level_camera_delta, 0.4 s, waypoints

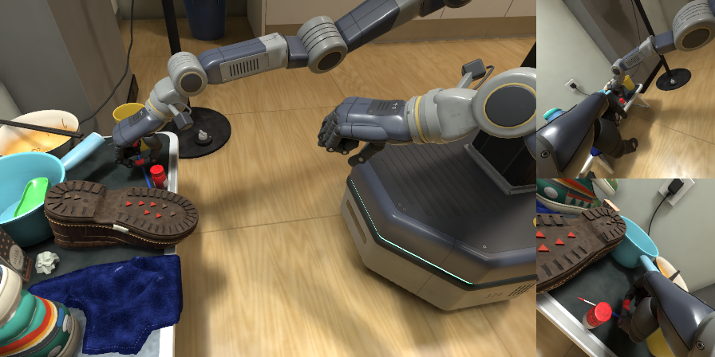R -272 496 513, -13 99 -5, -92 -13 -37, 0, tips 18 36 106, 20 47 106, 6 45 63, -10 44 56, -22 42 51. L 127 335 397, -23 95 21, 84 30 -45, 26, tips 15 -19 124, 15 -76 126, 6 -44 74, -10 -40 66, -22 -39 59. Camera 794, 2 71 70, 100 -3 0

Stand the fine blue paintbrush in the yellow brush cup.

R500510509500501498503t500496501i498512502m500499505r500498504l501497505 L500500500500500500501t500500500i501500500m500500500r500500500l501501500
